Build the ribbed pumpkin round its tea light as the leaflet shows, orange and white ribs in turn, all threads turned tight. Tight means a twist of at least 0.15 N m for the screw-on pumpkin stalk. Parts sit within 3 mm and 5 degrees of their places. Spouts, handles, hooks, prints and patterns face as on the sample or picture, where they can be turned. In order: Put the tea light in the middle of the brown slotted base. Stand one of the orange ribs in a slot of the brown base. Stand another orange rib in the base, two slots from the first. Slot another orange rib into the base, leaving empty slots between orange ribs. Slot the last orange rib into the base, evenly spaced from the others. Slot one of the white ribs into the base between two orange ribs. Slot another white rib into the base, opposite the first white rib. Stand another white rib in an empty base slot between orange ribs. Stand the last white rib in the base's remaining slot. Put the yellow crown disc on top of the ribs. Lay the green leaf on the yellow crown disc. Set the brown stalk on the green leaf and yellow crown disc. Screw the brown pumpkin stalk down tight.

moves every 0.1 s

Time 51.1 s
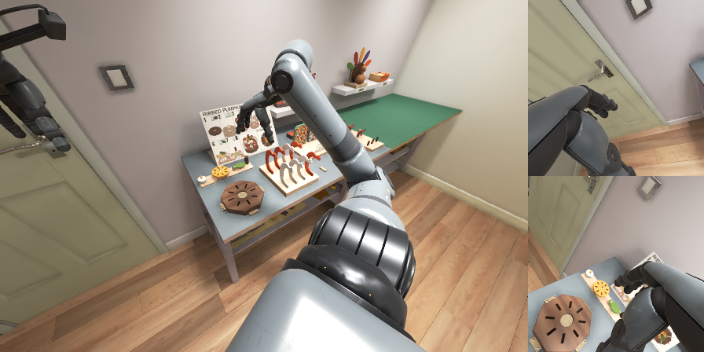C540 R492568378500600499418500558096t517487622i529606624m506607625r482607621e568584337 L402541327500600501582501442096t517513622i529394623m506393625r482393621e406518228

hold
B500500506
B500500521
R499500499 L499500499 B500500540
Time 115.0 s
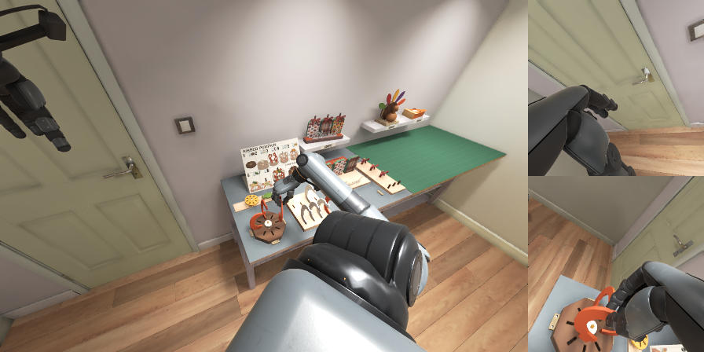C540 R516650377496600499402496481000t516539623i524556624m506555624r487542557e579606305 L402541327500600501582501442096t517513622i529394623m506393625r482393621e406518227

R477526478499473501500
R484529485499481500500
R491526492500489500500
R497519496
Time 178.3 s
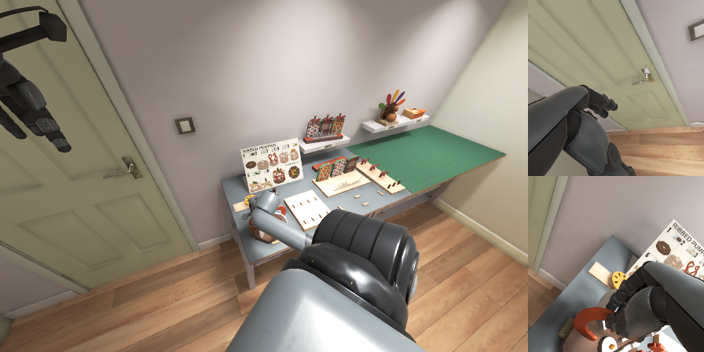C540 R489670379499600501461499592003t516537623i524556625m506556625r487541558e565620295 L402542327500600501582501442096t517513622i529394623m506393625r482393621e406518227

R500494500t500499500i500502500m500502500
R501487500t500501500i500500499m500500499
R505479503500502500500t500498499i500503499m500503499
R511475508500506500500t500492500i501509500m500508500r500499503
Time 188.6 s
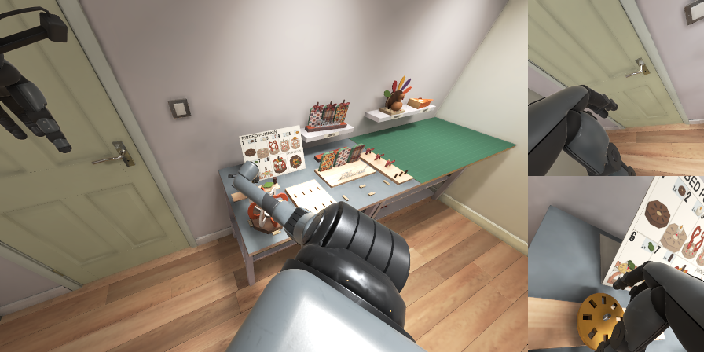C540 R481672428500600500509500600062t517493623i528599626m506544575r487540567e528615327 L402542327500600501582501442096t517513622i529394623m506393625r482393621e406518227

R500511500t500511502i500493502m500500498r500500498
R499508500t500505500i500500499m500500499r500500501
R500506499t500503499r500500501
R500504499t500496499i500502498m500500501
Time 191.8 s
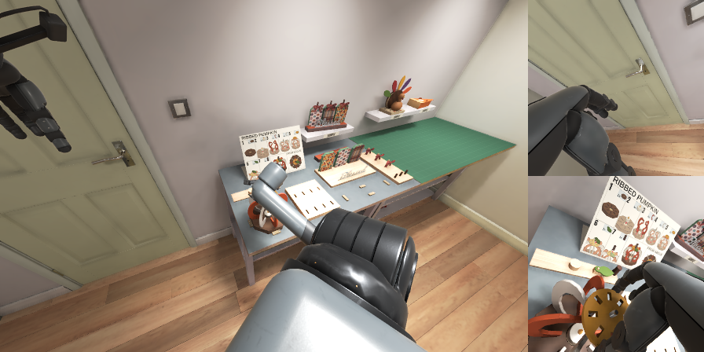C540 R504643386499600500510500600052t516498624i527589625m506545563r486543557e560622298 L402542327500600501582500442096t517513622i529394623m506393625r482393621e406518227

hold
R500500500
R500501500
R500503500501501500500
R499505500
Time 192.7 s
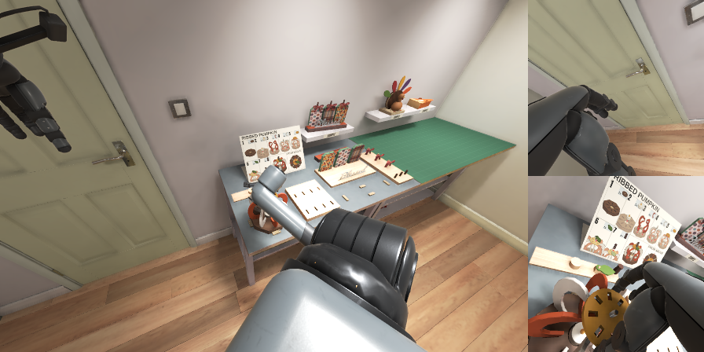C540 R504645386499600501511500599052t516498624i527589625m506545563r486543557e560623297 L402541327500600501582501442096t517513622i529394623m506393625r482393621e406518228

R500507500
R500506500
hold
R500500500t505528500
hold
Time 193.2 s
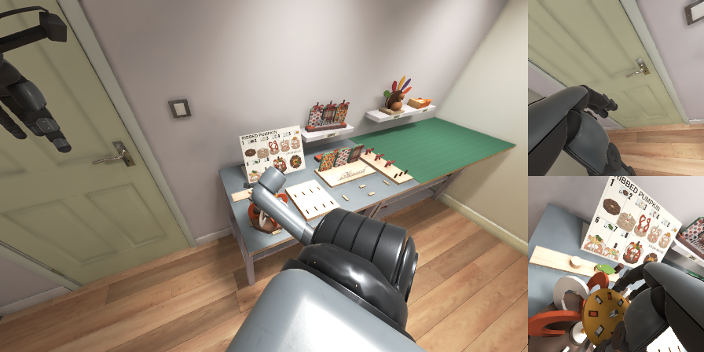C540 R504646386499600500511500599052t516498624i527589625m506545563r486543557e560623297 L402541327500600501582501442096t517513622i529394623m506393625r482393621e406518228

hold
hold
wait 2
R500503500
R500504500
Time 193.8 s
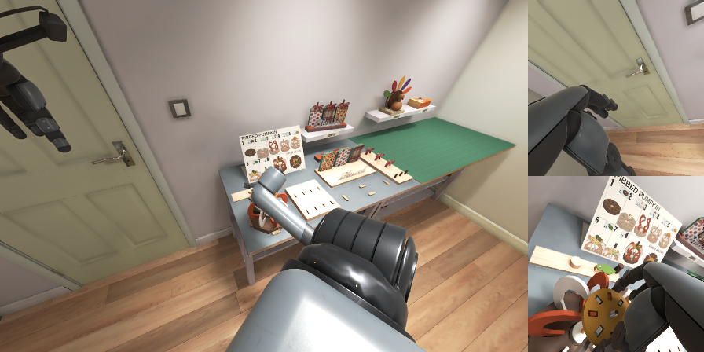C540 R504646386499600501511499599052t517498624i527589625m506545563r486543557e560623296 L402541327500600501582501442096t517513622i529394623m506393625r482393621e406518228

R500506500
R500507500
R500506500
R500504500
hold
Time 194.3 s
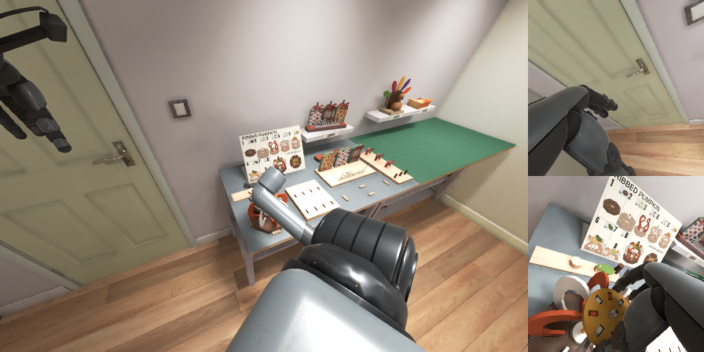C540 R504646387499600501511499599052t517498624i527589625m506545563r486543557e560623297 L402541327500600501582501442096t517513622i529394623m506393625r482393621e406518228

hold
hold
R500502500t503521501i498479499
R500500500t501507501i499493500
R500500500t500499500i500501500
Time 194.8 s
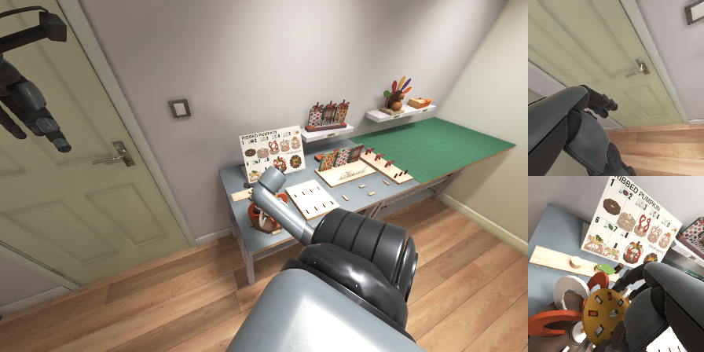C540 R504646386499600500511500599053t517498624i527589625m506545563r486543557e560623296 L402541327500600501582501442096t517513622i529394623m506393625r482393621e406518228

R500499500t500499500i500501500
R500494500t500498500i500501500
R500489501t501505501i500495500m500499512r500498510
R500481506t501516502i499485500m500499509r500498508
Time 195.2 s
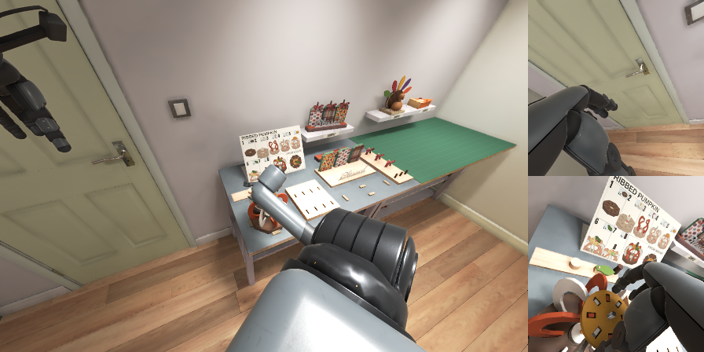C540 R504644386499600500511500599054t516496624i528590625m506544566r487542559e560623297 L402541327500600501582501442096t517513622i529394623m506393625r482393621e406518227

R500478514500498500500t501526501i498476499m500500504r500499503
R500482528500495500500t501528498i498475496m500500497r500500497
R501491532500495500500t499492498i500503500m500500503r500500503
R501496520500497500500t499488499
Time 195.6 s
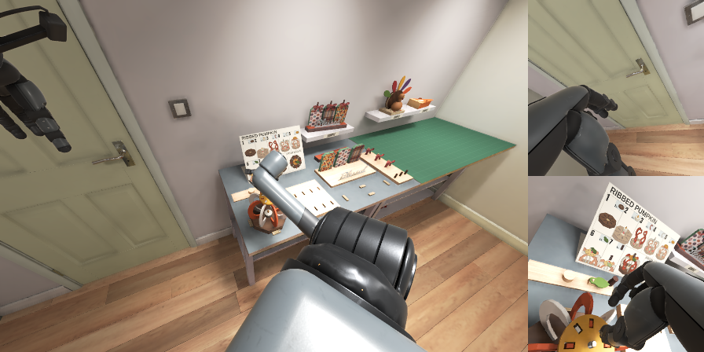C540 R504637396499600500505500600018t517521624i525567623m506544570r487540562e557621306 L402541327500600501582501442096t517513622i529394623m506393625r482393621e406518228

Rt499492500
Rm500500502
R500499499
R500499504500499500500
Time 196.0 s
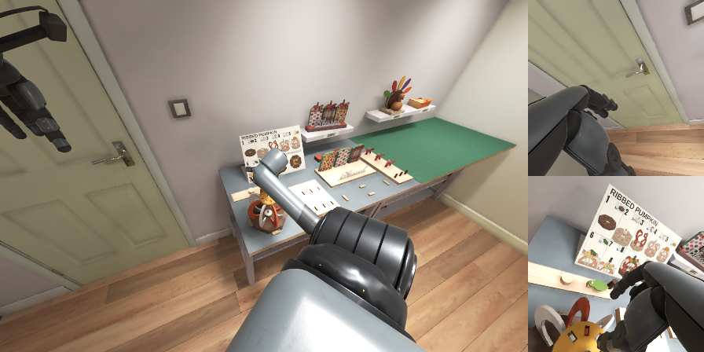C540 R504637398500600500504500600033t516512624i526579625m506544575r487541567e557621307 L402541327500600501582501442096t517513622i529394623m506393625r482393621e406518228

R500499512500498500500
R501498527500496500500
R501498542500493500500
R501499552500492500500
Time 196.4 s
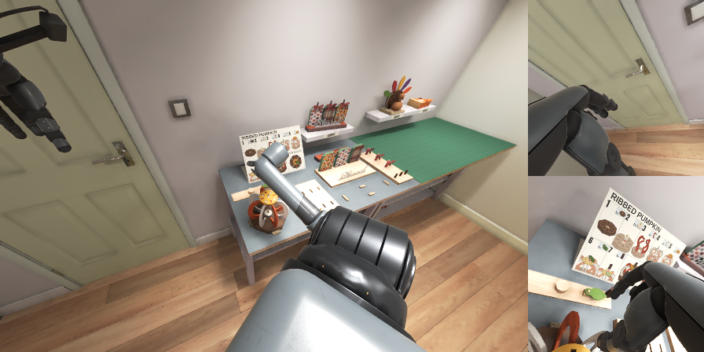C540 R504636408500600500498500600032t516513624i526579625m506544575r487541567e555618315 L402541327500600501582501442096t517513622i529394623m506393625r482393621e406518227

R502501556500491500500
R502510550501492500500
R501523540501494500500
R500539529501495500500
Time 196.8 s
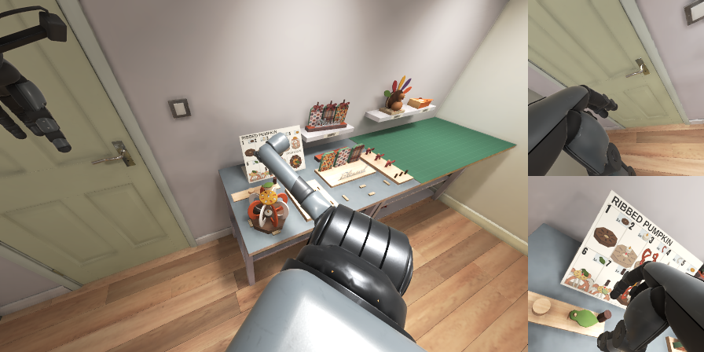C540 R505641429500600499487501599032t516513624i526579625m506544575r487541567e549611327 L402542327500600501582501442096t517513622i529394623m506393625r482393621e406518227

R501551520501497500500
R500555513501498500500
R500552511
R500538507501499500500
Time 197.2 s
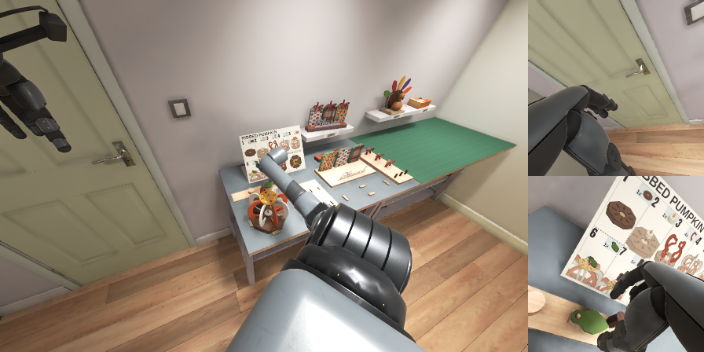C540 R505662437500600500484500599032t516513624i527579625m506544575r487541567e542611330 L402541327500600501582501442096t517513622i529394623m506393625r482393621e406518227

R500524503
R500512500
R500504499
hold
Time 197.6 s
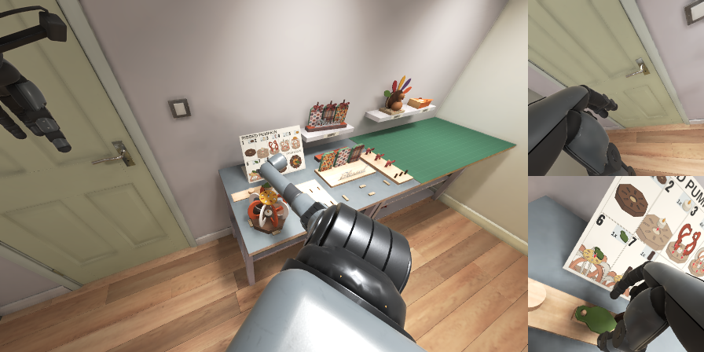C540 R505668438500600500483500599032t516513624i527579625m506544575r487541567e540612330 L402541327500600501582501442096t517513622i529394623m506393625r482393621e406518227

hold
R499504500500498500500
R499508500500496500500
R499511500500496500500
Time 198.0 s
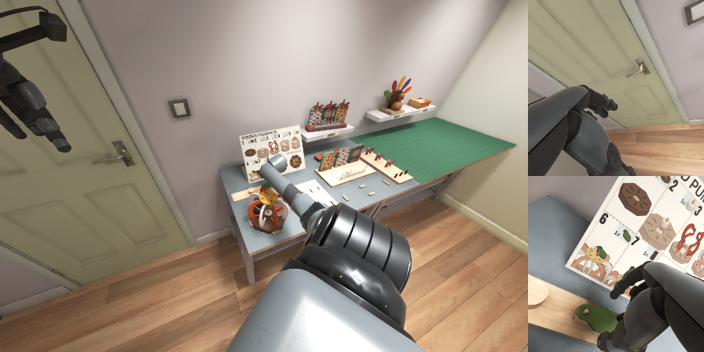C540 R505670438500600500480500598032t516513624i527579625m506544575r487541567e540612330 L402542327500600501582501442096t517513622i529394623m506393625r482393621e406518227

R499513499499497500500t501503500i500497500
R499512499t501504500i500496500m500500499
R499509500t500502500i500498500m500500499
R500507500t500503499i500497499
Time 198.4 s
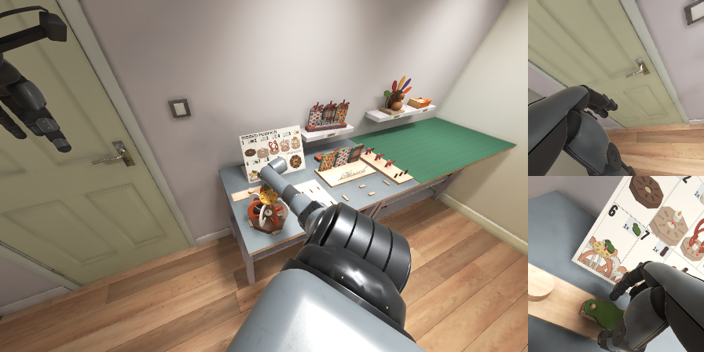C540 R504675438500600499478501597028t517515624i526576625m506544574r487541567e538611331 L402542327500600501582501442096t517513622i529394623m506393625r482393621e406518227

R501505500t500500499i500501500m500500501
Ri500501500m500500501
Rt500499500
Rt500502500i500497500
Rt500505500i500495500
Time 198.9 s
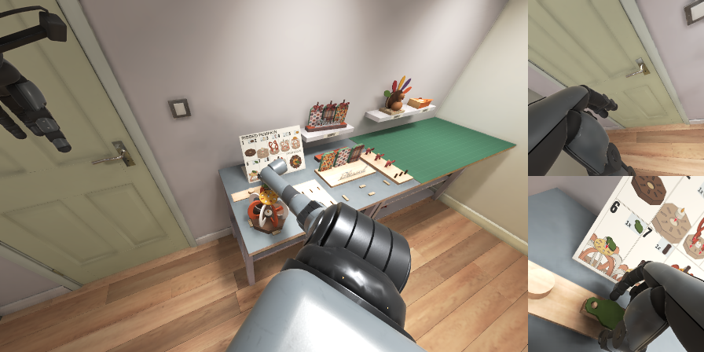C540 R505676438500600499478501597027t517516623i526576625m506544575r487541567e537611331 L402541327500600501582501442096t517513622i529394623m506393625r482393621e406518227

hold
Rt500504500i500495500
Rt500499500i500498500
Rt500502500i500497499m500500499
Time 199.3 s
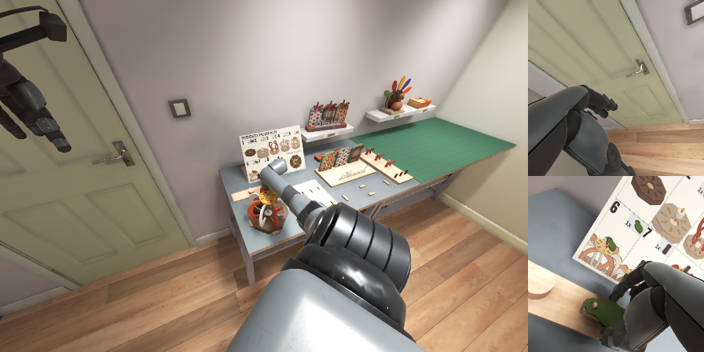C540 R505676438500600499478501597022t517519623i526572625m506544575r487541567e537611331 L402541327500600501582501442096t517513622i529394623m506393625r482393621e406518227

Rt500507499i499494498m500500497r500500497
Rt500511498i499491498
Rm500500497r500500497
R500499499t501509499i499491499m500500497r500500497
